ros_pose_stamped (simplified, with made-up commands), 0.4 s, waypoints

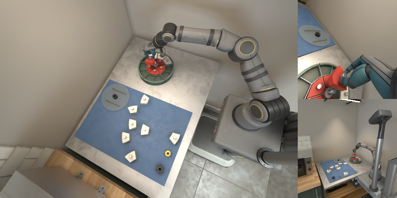R 658 -104 170, -1 0 -100, 99 13 0, 4, tips 13 27 104, 13 50 106, 6 37 56. Base. Camera 374 345 855, 24 -28 -93, -90 -43 -10
pose: {position: {x: 0.6580, y: -0.1041, z: 0.1702}, orientation: {x: -0.661, y: -0.750, z: 0.000, w: 0.003}}
gripper: {position: 0.0039}
thumb: {thumb_x: 0.0128, thumb_y: 0.0270, thumb_z: 0.1042}
index: {index_x: 0.0131, index_y: 0.0499, index_z: 0.1056}
middle: {middle_x: 0.0057, middle_y: 0.0372, middle_z: 0.0558}
base: {forward: 0.0000, left: 0.0000, turn_left: 0.000}

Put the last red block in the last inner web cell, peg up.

pose: {position: {x: 0.6783, y: -0.1564, z: 0.1101}, orientation: {x: -0.700, y: -0.714, z: 0.000, w: 0.001}}
gripper: {position: 0.0000}
thumb: {thumb_x: 0.0136, thumb_y: 0.0338, thumb_z: 0.1024}
index: {index_x: 0.0140, index_y: 0.0425, index_z: 0.1034}
middle: {middle_x: 0.0057, middle_y: 0.0371, middle_z: 0.0556}
